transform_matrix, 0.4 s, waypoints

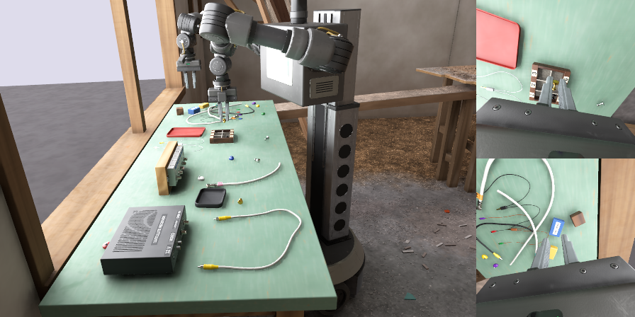R 374 -461 942, 0 0 -100, 93 -36 0, 24. L 339 -81 874, 0 1 -100, -93 38 0, 13. Base. Camera 775 1265 1294, -31 -87 -39, -93 36 -5
right matrix: 0.359 0.933 -0.003 0.374 0.933 -0.359 -0.001 -0.461 -0.001 -0.002 -1.000 0.942; gripper: 0.024
left matrix: -0.376 -0.927 0.000 0.339 -0.927 0.376 0.006 -0.081 -0.006 0.002 -1.000 0.874; gripper: 0.013
base: 0.000 0.000 0.000

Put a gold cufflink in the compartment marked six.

right matrix: 0.359 0.933 -0.002 0.374 0.933 -0.359 -0.001 -0.461 -0.002 -0.002 -1.000 0.942
left matrix: -0.377 -0.926 0.001 0.339 -0.926 0.377 0.005 -0.081 -0.005 0.001 -1.000 0.859; gripper: 0.001
